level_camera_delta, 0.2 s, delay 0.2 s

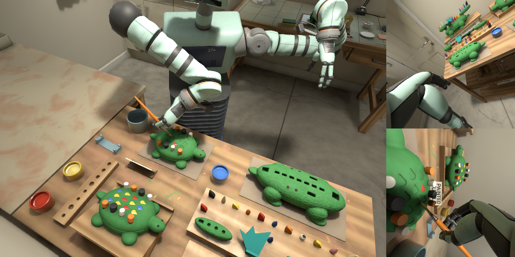R -105 509 485, -69 65 33, -43 0 -90, 8, tips 13 27 105, 20 47 105, 5 48 105. L 426 425 627, 0 100 0, -7 0 100, 81, tips 13 10 103, 18 -89 104, 3 -90 105. Base. Camera 632, 1 74 67, 100 -2 0

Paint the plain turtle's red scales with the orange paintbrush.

R499508501500500500492t501504499i500498500m500499499 L500501499500500500500 B500500500
